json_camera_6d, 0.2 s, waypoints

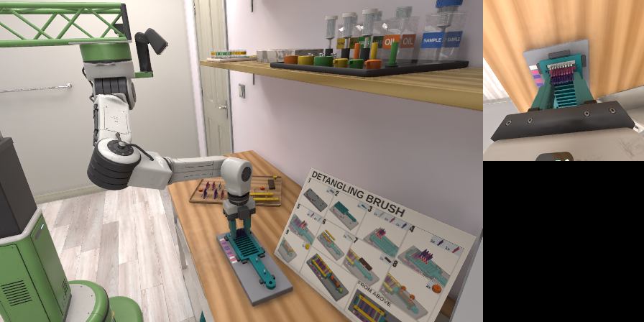R -4 237 912, 3 92 39, 92 -18 35, 38. Base. Camera 620, -4 -92 -38
{"arm": {"position": [-0.004, 0.237, 0.912], "rotation": [-0.394, -0.342, 0.853, 0.919, -0.181, 0.351], "gripper": 0.038}, "base": [0.000, 0.000, 0.000]}

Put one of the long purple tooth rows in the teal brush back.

{"arm": {"position": [-0.004, 0.240, 0.914], "rotation": [-0.393, -0.341, 0.854, 0.919, -0.181, 0.351], "gripper": 0.033}, "base": [0.000, 0.000, 0.000]}
